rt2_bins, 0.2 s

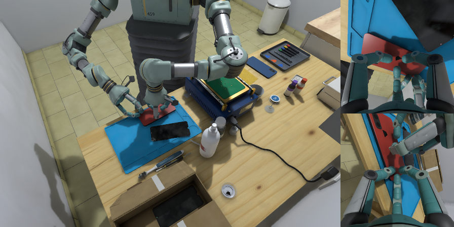R 501 -5 28, 29 84 -47, 91 -8 42, 10, tips 0 -13 147, 11 6 147, -11 7 147. L 480 72 24, 0 0 -100, 98 18 0, 24, tips 0 20 133, 18 -10 133, -17 -10 133. Camera 982 256 730, -57 -15 -81, -22 98 -2

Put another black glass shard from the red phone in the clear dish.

0 128 128 128 128 128 128 222 128 128 128 128 128 128 128 128 128 128 128 128 128 128 128 212 128 128 128 128 128 128 128 128 128
